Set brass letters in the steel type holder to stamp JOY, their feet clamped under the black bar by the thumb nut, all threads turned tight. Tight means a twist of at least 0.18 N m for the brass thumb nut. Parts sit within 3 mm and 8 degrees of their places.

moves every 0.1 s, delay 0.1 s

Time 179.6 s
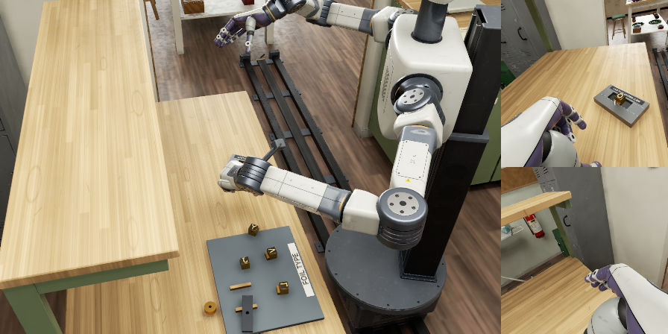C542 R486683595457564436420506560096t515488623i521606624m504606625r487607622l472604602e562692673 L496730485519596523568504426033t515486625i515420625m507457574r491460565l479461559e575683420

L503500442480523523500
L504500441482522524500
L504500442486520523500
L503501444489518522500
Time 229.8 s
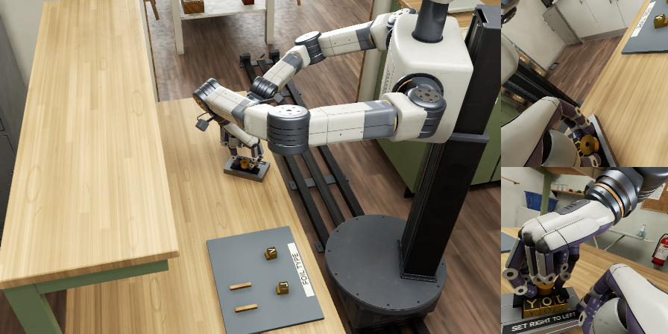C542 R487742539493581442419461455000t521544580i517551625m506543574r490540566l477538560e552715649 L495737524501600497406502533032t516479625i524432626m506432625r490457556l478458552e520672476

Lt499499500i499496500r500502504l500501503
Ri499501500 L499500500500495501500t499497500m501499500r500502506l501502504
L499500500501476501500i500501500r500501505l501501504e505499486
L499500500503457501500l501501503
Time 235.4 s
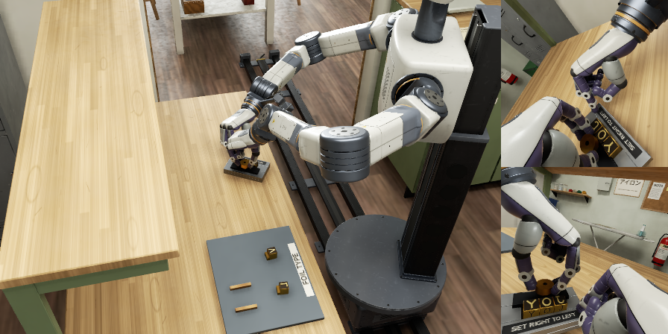C542 R487742539493581442419461455000t521544580i517551625m506543574r490540566l477538560e552715649 L495737524500600499577500436020t515472624i524437626m506437625r490458557l478458551e546658439

L499500499500530499500e503504496
L499501500501528499500e501519494
L499501499501528499500
L499500499500531500500
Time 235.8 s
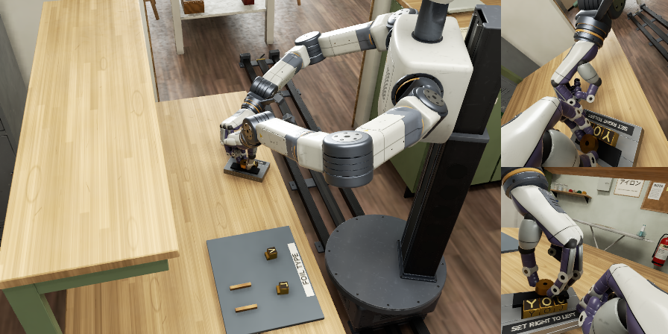C542 R487742539493581442419461455000t521544580i517551625m506543574r490540566l477538560e552715649 L495737524500600500542500409020t515472624i524437626m506437625r490458556l478458551e546663437

L499501500500534500500
L500501500501537499500
L500501500500544499500
L500501500500550500500
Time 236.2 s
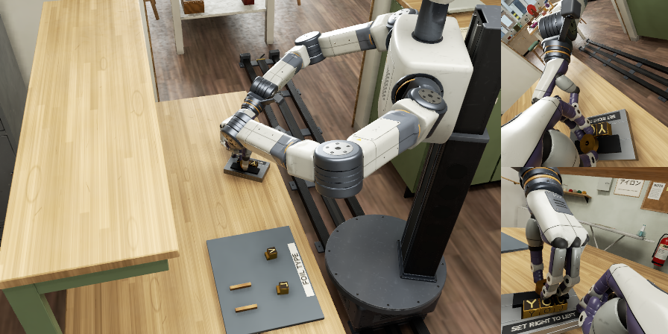C542 R487742539493581442419461455000t521544580i517551625m506543574r490540566l477538560e552715649 L495737524500600500487500401020t515472624i524437626m506437625r490458556l478458551e540670442

L500501500500552500500e472508532
L500500500500553500500
L500500500500552500500e473500540
L500501499499551499500
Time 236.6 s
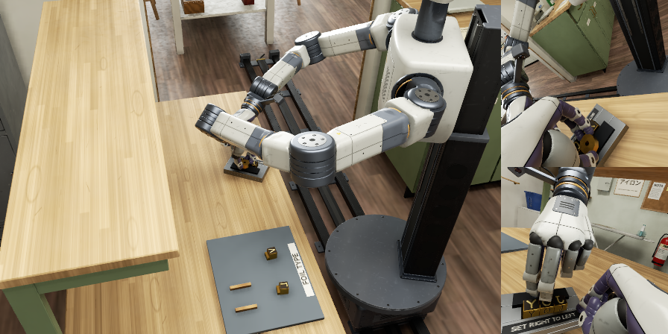C542 R487742539493581442419461455000t521544580i517550625m506543574r490540566l477538560e552715649 L495737524500600501421500438020t515472624i524438625m506437625r490458556l478458551e529673456

L500500499499553500500
L500501499499553500500e483498537
L500500499499552500500
L499500500499543500500e491494526
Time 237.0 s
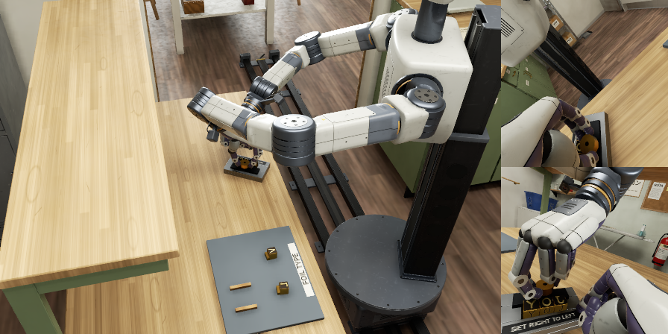C542 R487742539493581442419461455000t521544580i517551625m506543574r490540566l477538560e552715649 L495737524500600501401500512020t515472624i524438625m506437625r490458556l478458551e522673472

L500500500499524500500
hold
hold
Lt500485496i499508497m500505498r500499500
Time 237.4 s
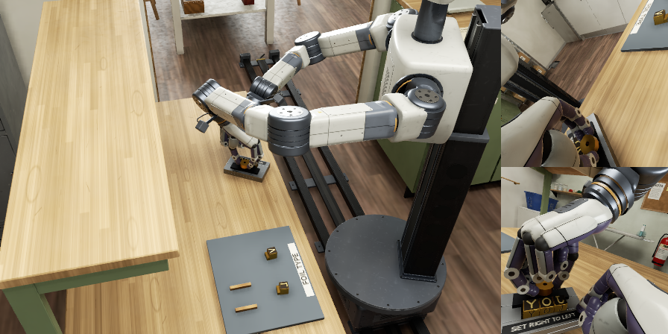C542 R487742539493581442419461455000t521544580i517550625m506543574r490540566l477538560e552715649 L495737524501600500406501533020t515473624i524438625m506438625r490458556l478458551e521672475

Lt500494499i499503499m500502499
Lt500501500i500499500m500499500r500501500
Lt500503500i500497500m500497500r500501500
Lt500504500i500495500m500495500
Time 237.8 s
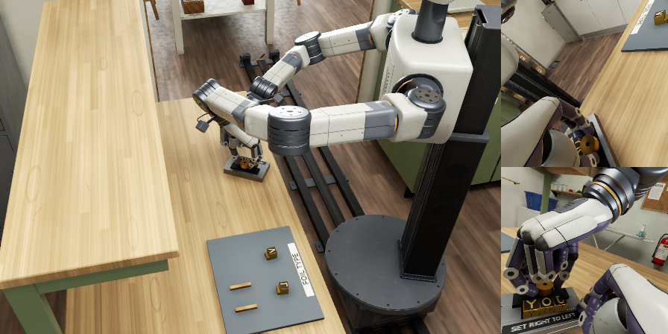C542 R487742539493581442419461455000t521544580i517551625m506543574r490540566l477538560e552715649 L495737524500600500406500533024t515475624i524437625m506436625r490458556l478458551e521672475

Lt500504500i500492500m500493500r500501503l500501503
Li500494500r500501504
Lt500500499r500502505l501502506
L499501500500499500500t500499500r500501506l501501504
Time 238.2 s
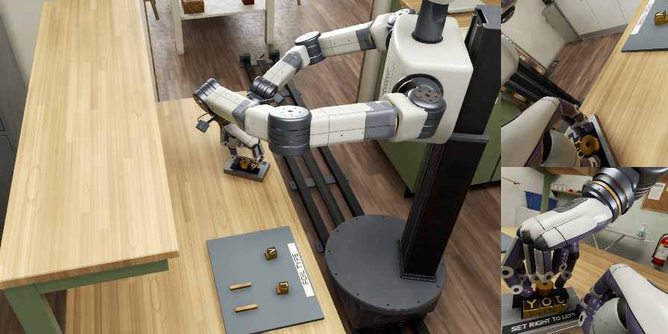C542 R487742539493581442419461455000t521544580i517551625m506543574r490540566l477538560e552715649 L495737524500600500405500533034t515479624i524429625m506429625r490459560l478460554e521671475

L499501500500482500500l500500503
L499501500500461500500r500499503l500500502e507505479
L499501499500450500500r500500502l501501502
L499500500500447500500l501501502e515502465
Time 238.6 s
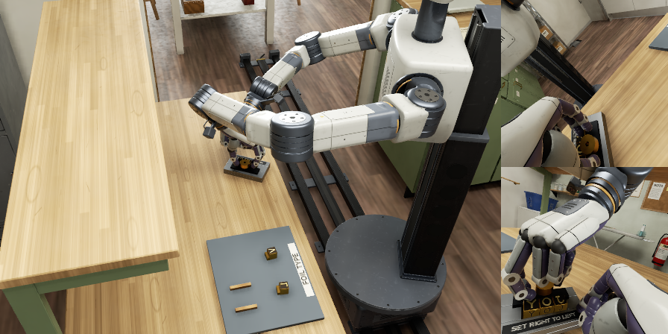C542 R487742539493581442419461455000t521544580i517551625m506543574r490540566l477538560e552715649 L495737524500600500401500486034t515478624i524429625m506429625r490460565l478461558e523673467

L499500501500446500500r500500501
L499500500501446500500e524498458
L499501500501446500500
L499500500501446500500e529494461
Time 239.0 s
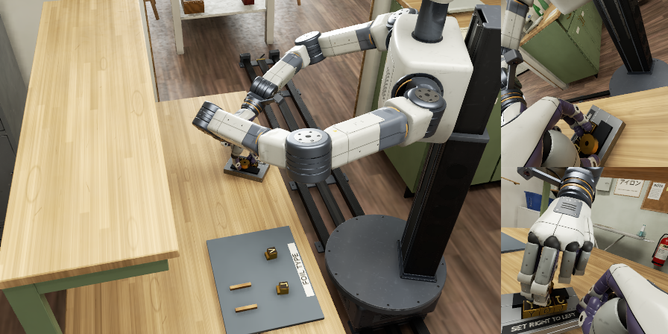C542 R487742539493581442419461455000t521544580i517551625m506543574r490540566l477538560e552715649 L495737524500600499441499419034t515478624i524429625m506429625r490460566l479461559e532673451

L499500500500447501500
L499500500500448501500e528487471
L500500501501455501500
L499500501501462501500e516480488
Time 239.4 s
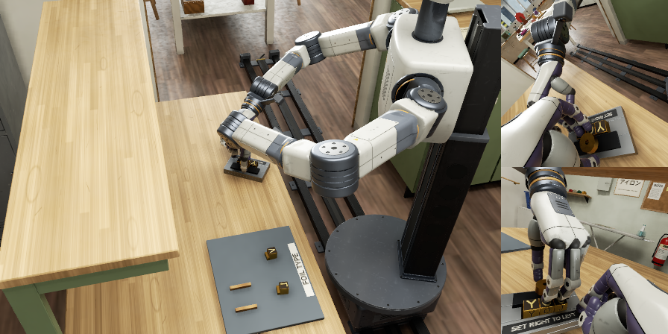C542 R487742539493581442419461455000t521544580i517551625m506543574r490540566l477538560e552715649 L495737524500600499504499400034t515478624i524429625m506429625r490460566l479461559e541669441

L499500500501466500500
L499500500501468500500
L500501500500469500500e505494497
L500500500500470500500e503508496
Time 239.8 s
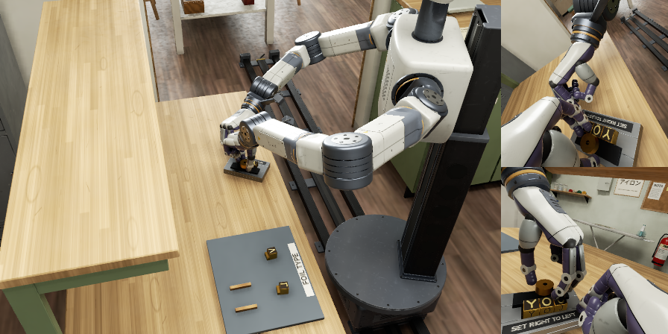C542 R487742539493581442419461455000t521544580i517551625m506543574r490540566l477538560e552715649 L495737524500600499556499417034t515478624i524429625m506429625r490460566l479461559e547661437

L499501500500470500500e501517495
L499501500500465500500e496522499
L498500500500460500500
L498500500500454501500
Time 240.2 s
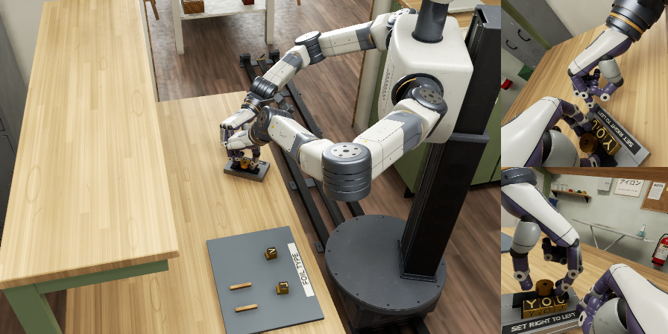C542 R487742539493581442419461455000t521544580i517551625m506543574r490540566l477538560e552715649 L495737524501600500590499456034t515478624i524429625m506429625r490460566l479461559e545669437

L498500501500450501500
L499500500500447500500e467499538
L499501500499447499500
L499501500499446499500e468500546
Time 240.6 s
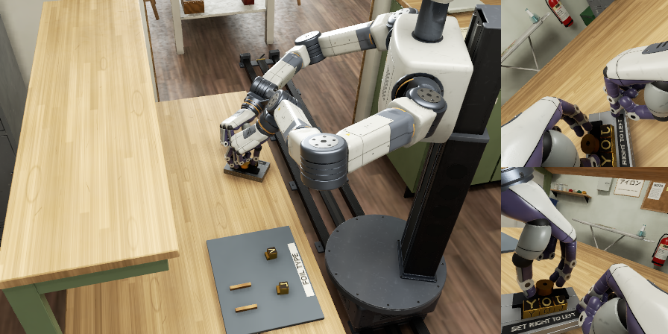C542 R487742539493581442419461455000t521544580i517551625m506543574r490540566l477538560e552715649 L495737524500600501595500531034t515478624i524429625m506429625r490460566l479461559e533669451

L500501500499447499500
L500501500499447499500e478492544
L500502500499447499500e482475548
L500500500498457499500e489471539
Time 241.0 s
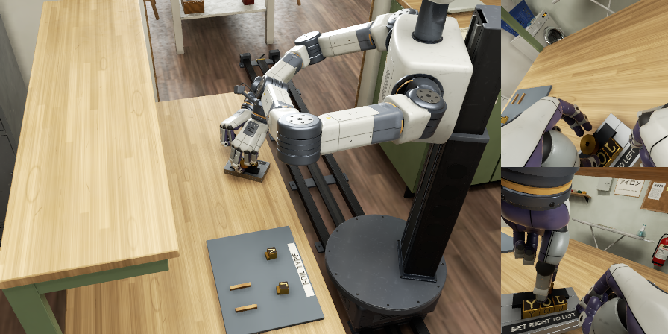C542 R487742539493581442419461455000t521544580i517551625m506543574r490540566l477538560e552715649 L495738524499600501553499585034t515478624i524429625m506429625r490460566l479461559e525669465

L500499500499477499500
hold
hold
hold
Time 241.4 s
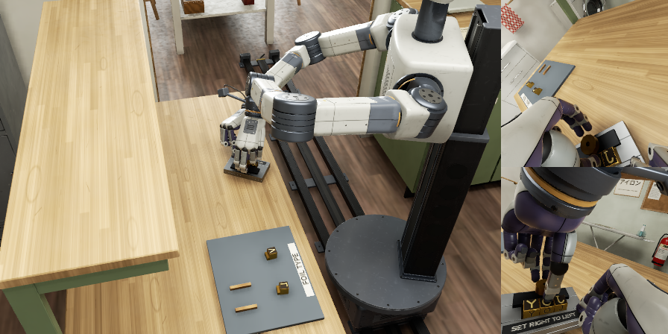C542 R487742539493581442419461455000t521544580i517551625m506543574r490540566l477538560e552715649 L495737524499600500526500597034t515478624i524429625m506429625r490460566l479461559e522662474

Lt500495500i500505500m500504500
hold
Lt500495500i500505500m500504500
Lt500501500i500505500m500504500
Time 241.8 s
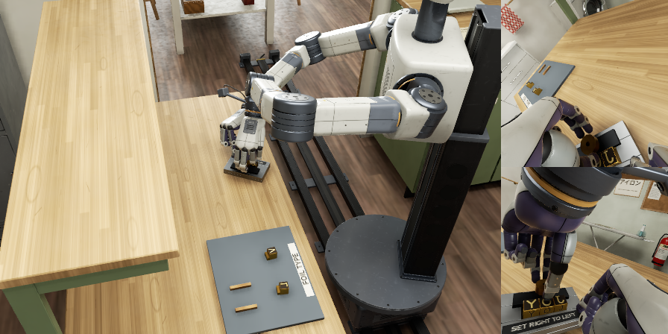C542 R487742539493581442419461455000t521544580i517551625m506543574r490540566l477538560e552715649 L495737524500600500526500597027t515475625i524433625m506433625r490460566l479461559e522662474

Li500505500m500504500
Li500505500m500504500
Ri500501500 Li500501500m500504500
Lm500504501
Lt500498500i499502500m500499500
Lt500492499i499505499m500502499r500500499
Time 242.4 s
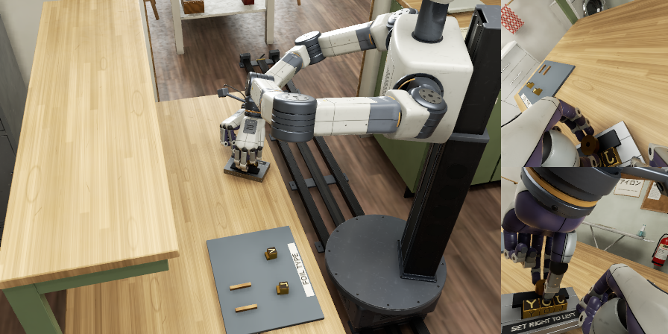C542 R487742540493581442419461455000t521544580i517551625m506543574r490540566l477538560e552715649 L495737524500600500526500597024t515476625i524437626m506438626r490460566l479461559e522662474

Lt501486497i499508498m500505497r500500497l500500498
Ll501500497
L499500500500510500500t501487497i499509498m500507498r500500497
Ri499501499 L498500500500531500500r500500497l501499497e507492486
L498500500500546500500r500500497
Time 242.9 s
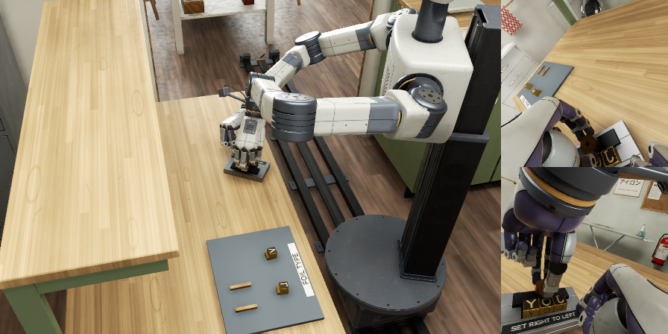C542 R487742540493581442419461455000t521544580i517551625m506543574r490540566l477538560e552715649 L495737524500600500532500595020t515474624i524438626m506438625r490460563l479461557e522661473

L499500501500552500500t501486496i498508497r500500497l500500498e517490466
L499501501500553500500t501484496i498509497m499507497r500499497l500500498
L499501501500553500500t502482495i498510496l500500498e525498457
L500500500500553500500m499508496r500499498l500499498
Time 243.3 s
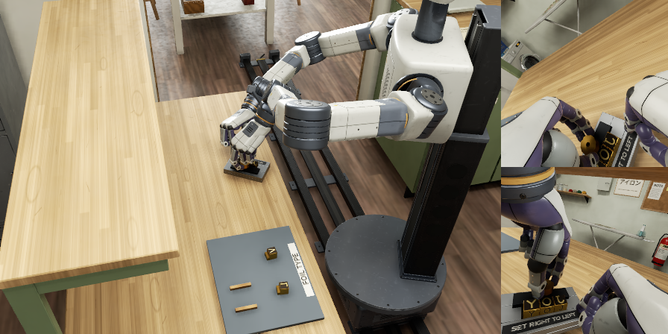C542 R487742540493581442419461455000t521544580i517551625m506543574r490540566l477538560e552715649 L494737524500600500592500540020t515474624i524439626m506439625r490460559l479460553e532658455

L500500500500553500500r500499498e532504456
L500500500501551499500t501482495l500499499
L500501500501546499500e524498475
L500501500501540500500i498511496r499499499l500499499e516490488
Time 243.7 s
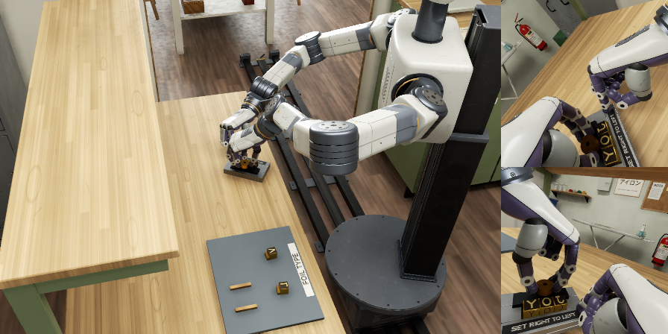C542 R487742539493581442419461455000t521544580i517551625m506543574r490540566l477538560e552715650 L495737524501600499593499464020t516473624i524438626m505439625r490458557l478459552e543658441

L500501500501535500500
L500500499501530499500
L500500499500527499500e502503497
L499501500500527499500e500517494
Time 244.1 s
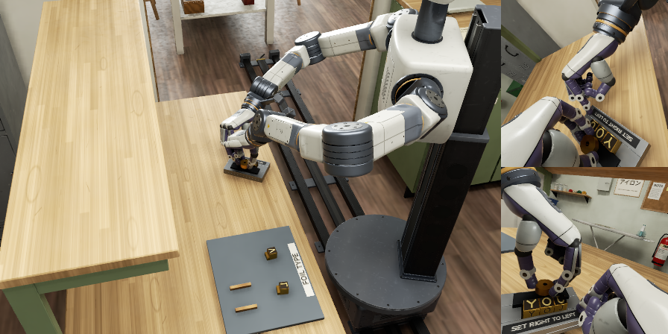C542 R487742540493581442419461455000t521544580i517551625m506543574r490540566l477538560e552715649 L495737524500600500564500423019t515473624i525438626m505438625r490458556l478458551e546656439

L499501499500529499500e498526494
L500500499500531499500
L500500499500533499500
L500501499501539499500
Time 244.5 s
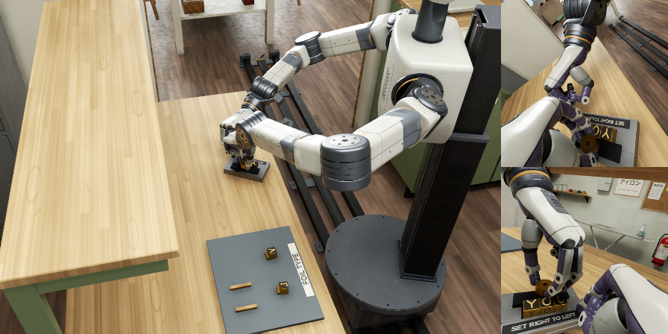C542 R487742540493581442419461455000t521544580i517551625m506543574r490540566l477538560e552715649 L495737524500600499531499405019t516473624i525438626m505439625r490458556l478458551e545664438

L500501499501545499500
Ri499500499 L500500499500549499500e474512526
L500500499499552499500
L500501499500554499500t500484496i497513496r500499499e470505539
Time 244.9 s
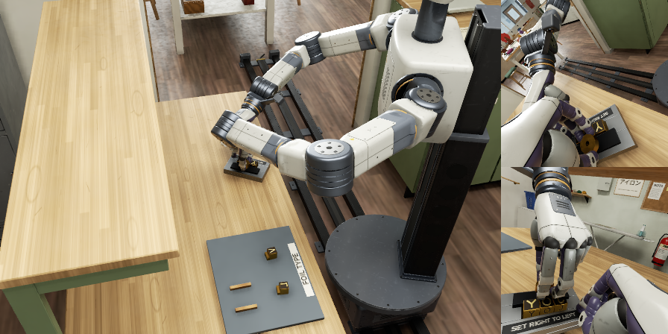C542 R487742540493581442419461455000t521544580i517551625m506543574r490540566l477538560e552714649 L495737524499600500459500409019t515472624i525438626m505438625r490458556l478458551e534672448

L500500499500554499500
L499500499499554499500t501486497i498511497m501507498e475501543
L499501499499553500500t502484495i498511496m501508497e479498541
L499500500499554500500t502486496m501507497
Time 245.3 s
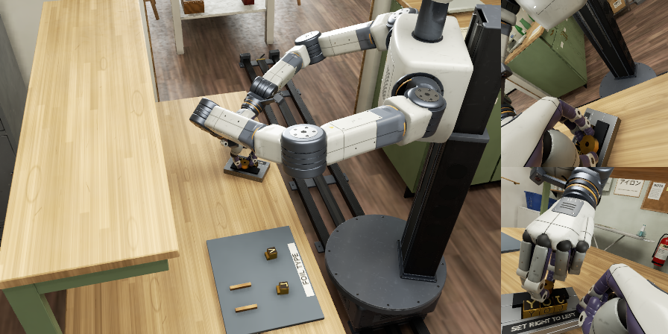C542 R487742539493581442419461455000t521544580i517551625m506543574r490540566l477538560e552715649 L495737524500600501406500466020t514473625i524439626m506438626r490457556l478458551e524673465

L499500499499554500500t502487497i498510497m500507498e487495534
L498500499499541499500i498509497
L499500500499520500500t502485496i498510497
Lt502483495i498511496m499508496
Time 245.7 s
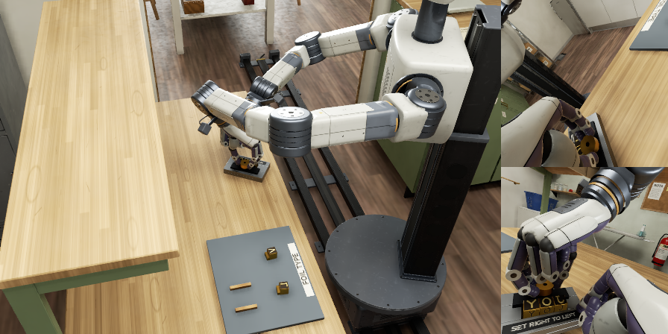C542 R487742540493581442419461455000t521544580i517551625m506543574r490540566l477538560e552715649 L495737524500600500404500529020t514474625i524439626m507438626r490457556l478458551e521671474

L499500500500500500500t502482495
Lt502487497i499509497m500505498
Lt501494499i499504499m500503499
Lt499500500i499500500m501500500
Lt500502500i499498500m500498500
Lt500504500i500496500m500496500
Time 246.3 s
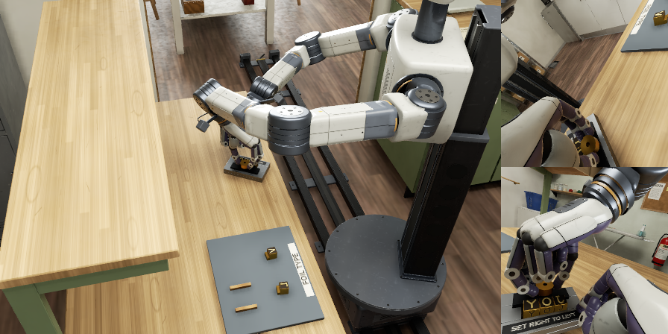C542 R487742539493581442419461455000t521544580i517551625m506543574r490540566l477538560e552715649 L495737524500600500406500533023t514475625i523437626m506437626r490457556l478458551e520671475

Lt500507499i500490499m500491499r500501502l500501501
L499501500t500504499r501503503l501503503
Lt501500500i500495500m500495500r500502506l501502505
Lt501497500r500501504
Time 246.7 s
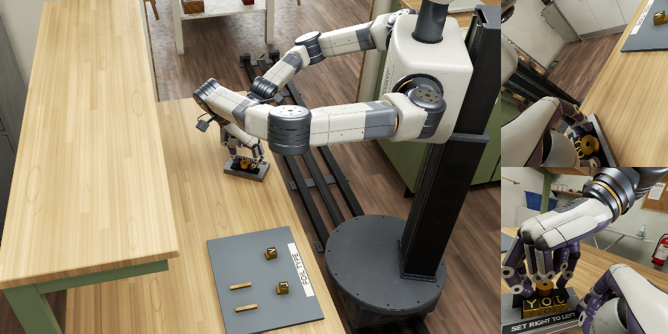C542 R487742539493581442419461455000t521544580i517551625m506543574r490540566l477538560e552715649 L495737524500600500406500533037t514480624i523428625m506429625r490459558l478461553e521671475

L499501500500488500500i500501500l500500502
L499501500500467500500m500501500r500500502l500500502e505503484
L499501500500453500500
L499500500500448500500r500500502e515501465
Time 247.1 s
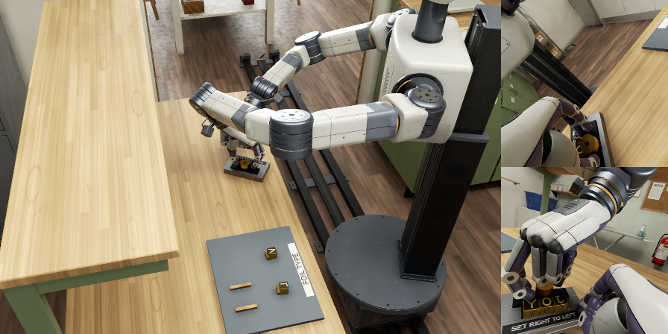C542 R487742539493581442419461455000t521544580i517551625m506543574r490540566l477538560e552715649 L495737524500600499400500502034t515477624i523429625m506429625r490460562l478461557e521672472

L500500500501447500500r500500502l501500502
L499500500501447500500r500500502e523498458
L499501500501447500500r500500502
L499500500500446500500r500500502l500500501e528494461
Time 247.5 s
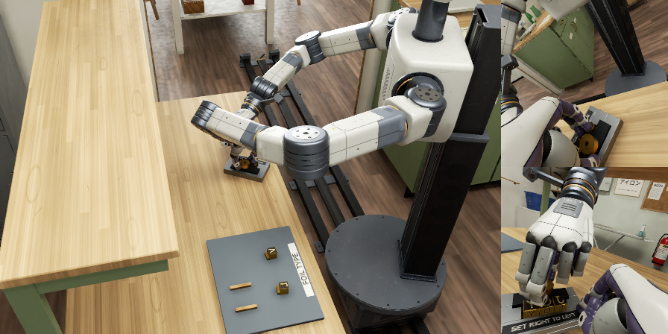C542 R487742539493581442419461455000t521544580i517551625m506543574r490540566l477538560e552714649 L495737524500600499435499424033t515477624i523429625m506429625r490460565l479461559e531672453

L499500500500447500500
L499500500501447501500e530490467
L499500500501452501500
L500500501501459501500
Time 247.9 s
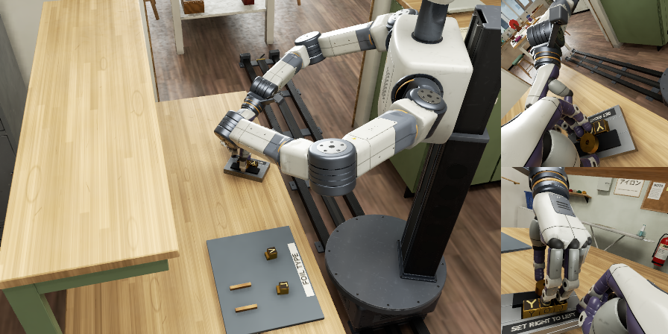C542 R487742539493581442419461455000t521544580i517550625m506543574r490540566l477538560e552715649 L495737524500600499506499400033t515477624i523429625m506429625r490460566l479461559e543668440

L500500501501465500500e512481493
L499500500500468500500
L499500500500470500500e506489497
L500501501500470500500e504503495
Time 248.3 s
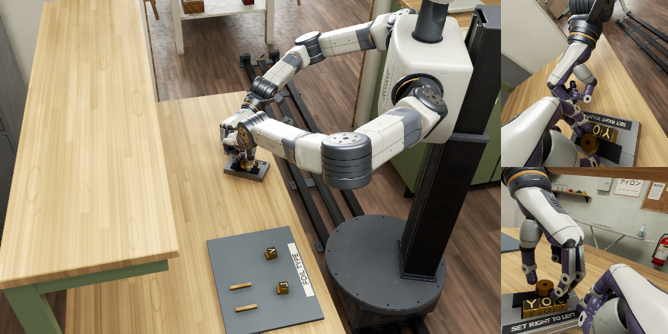C542 R487742540493581442419461455000t521544580i517551625m506543574r490540566l477538560e552715649 L495737524500600499552499415033t515477624i523429625m506429625r490460566l479461559e546661438

L500501500500470500500e502513495
L499500500500467500500e499521496
L498500500500461500500
L497500500500455501500
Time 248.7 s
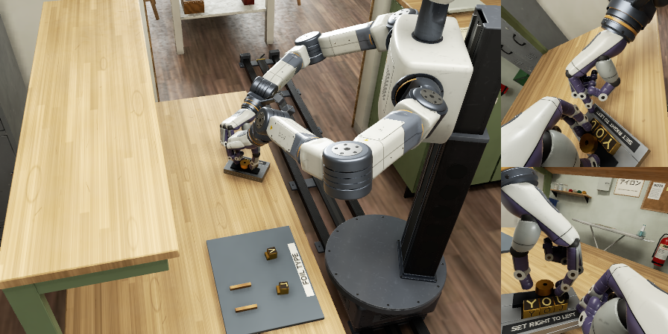C542 R487742539493581442419461455000t521544580i517550625m506543574r490540566l477538560e552715649 L495737524501600500587499451033t515477624i523429625m506429625r490460566l479461559e546668437

L498500501500450501500
L499501500500449500500
L499501500499448500500e466498542
L499501500499447500500
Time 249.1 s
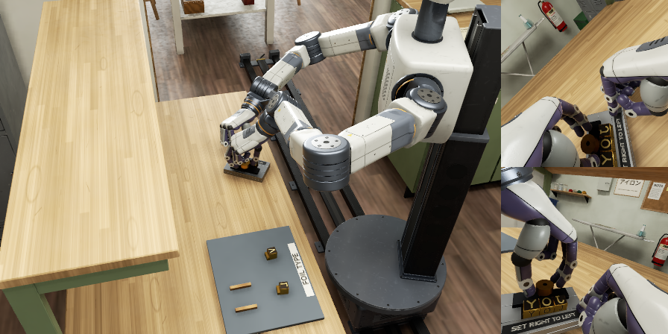C542 R487742539493581442419461455000t521544580i517551625m506543574r490540566l477538560e552715649 L495737524500600501597500524033t515477624i523429625m506429625r490460566l479461559e534669450

L499501500499447499500e472500544
L500502500499447498500e476498544
L500500500499447499500e481482546
L500500500498456499500e487474541
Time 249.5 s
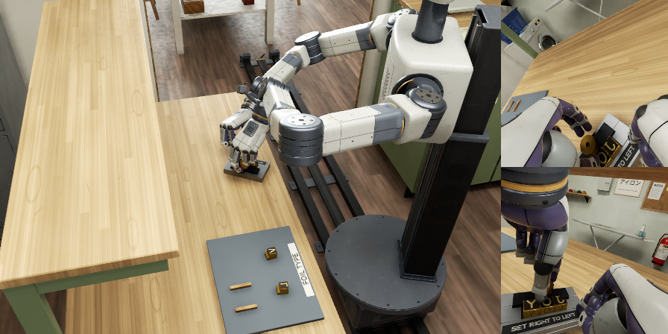C542 R487742539493581442419461455000t521544580i517550625m506543574r490540566l477538560e552715649 L495738524500600501552499585033t515477624i523429625m506429625r490460566l479461559e524666468

Ri499501500 L500499500499475499500
L500500500500492499500
hold
hold
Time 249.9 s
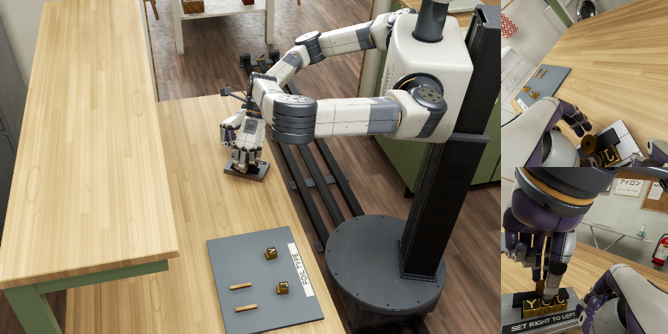C542 R487742540493581442419461455000t521544580i517551625m506543574r490540566l477538560e552715649 L495737524500600500531500595033t515477624i523429625m506429625r490460566l479461559e522662473

Lt500496500i500505500m500505500
hold
Lt500496500i500505500m500505500
Lt500501500i500505500m500505500
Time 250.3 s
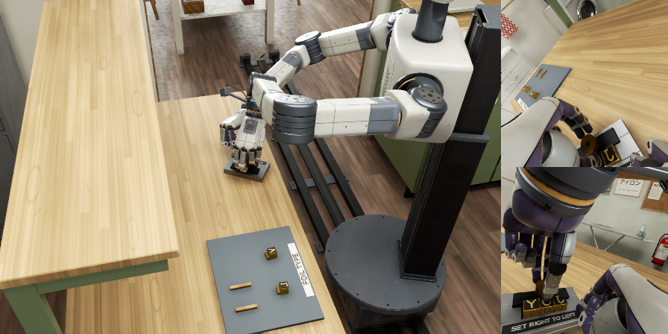C542 R487742540493581442419461455000t521544580i517551625m506543574r490540566l477538560e552715649 L495737524500600500531500595026t515475624i523434625m506434625r490460566l479461559e522662473

Li500505500m500505500
Li500505500m500505500
Lt500498499i500501499m500501499
Lt500490498i499503498m500503498r500500498l500500499
Lt501484497i499506498m500506497r500500497l501500497
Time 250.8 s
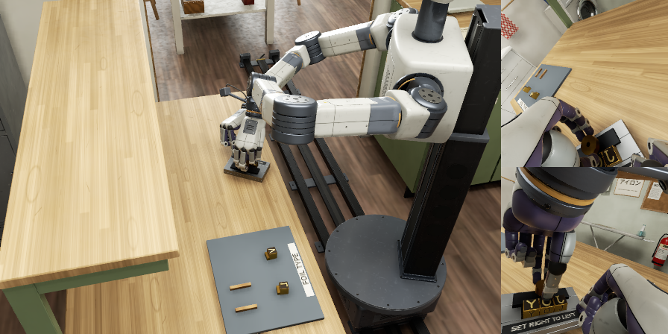C542 R487742540493581442419461455000t521544580i517551625m506543574r490540566l477538560e552715649 L495737524500600500531500595023t515475624i524437625m506438625r490460566l479461559e522662473

Lt501483496i499508498m499508497
L499500500500509500500i499509498r500500497l501499497
L498501500500529500500i499509497m499509496r500500497l501500497e507491486
L498501500500546500500m500509497l500500498
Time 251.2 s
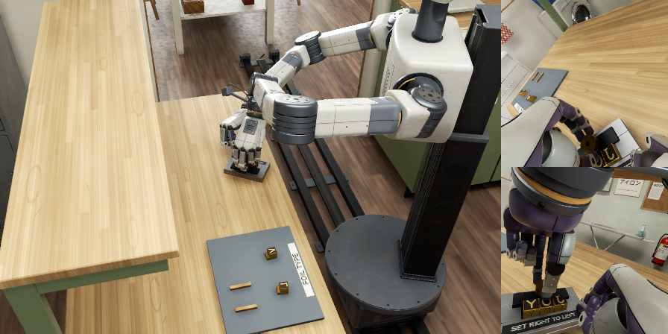C542 R487742540493581442419461455000t521544580i517551625m506543574r490540566l477538560e552715649 L495737524500600500550500587020t515473624i524438625m505438625r490460562l479461555e524661471

L499501500500553500500t501484496r500500497l500500498e518492465
L499501500500554500500
L499501501500554500500i498508498m500508497r500499497l500499498e527499455
L499501501500554500500
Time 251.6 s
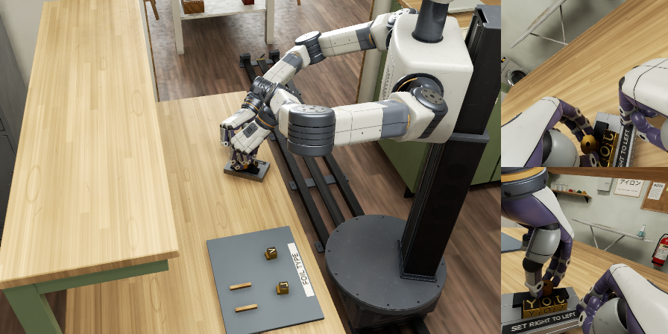C542 R487742540493581442419461455000t521544580i517551625m506543574r490540566l477538560e552715649 L495737524500600500594500535020t515473624i524438625m506439625r490460559l479460553e530659458

L500501500501554500500e533502458
L500501500501551500500r499499498l500499499
L500501500500544500500e521497479
L500502500500538499500
